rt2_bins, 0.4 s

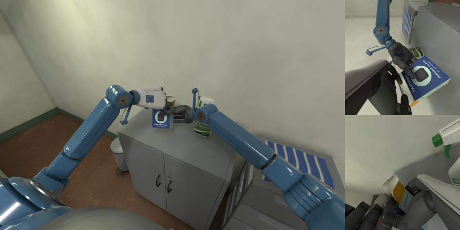R 726 412 170, -29 92 -27, 86 13 -49, 63, tips 21 24 177, 30 108 178, 5 108 178, -18 108 172, -39 108 155. L 718 446 231, 79 31 -54, -38 92 -3, 21, tips 24 -36 155, 24 -95 157, 9 -62 95, -14 -58 85, -31 -57 76. Camera 135 46 676, 70 38 -60, 48 -88 0

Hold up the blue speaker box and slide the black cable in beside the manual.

0 127 127 119 138 103 118 166 128 128 128 128 128 128 128 128 128 128 129 129 128 128 128 115 150 153 128 128 128 217 128 128 128 128 128 128 128 128 133 128 129 131 128 128 131
